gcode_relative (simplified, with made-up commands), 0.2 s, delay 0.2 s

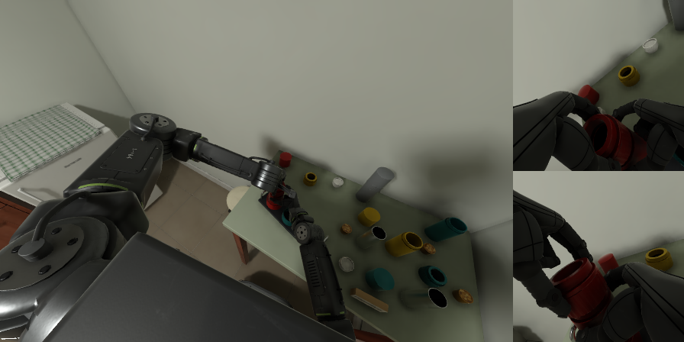R 478 94 90, 19 92 -35, 98 -20 0, 51, tips 13 8 104, 20 71 105, 5 72 105, -8 35 48, -18 35 43. L 479 96 136, 0 0 -100, -100 4 0, 52, tips 12 -6 104, 20 -71 105, 5 -71 106, -9 -36 47, -18 -35 42. Base. Head 23 52. Camera 123 31 678, 57 24 -78, 39 -92 0

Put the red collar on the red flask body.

T1 G91 G1 X0.0 Y0.0 Z0.0 A0.0 B0.0 C0.0 S36.5
T2 G91 G1 X-0.2 Y-0.1 Z0.5 A-0.2 B0.4 C-18.2 S37.3
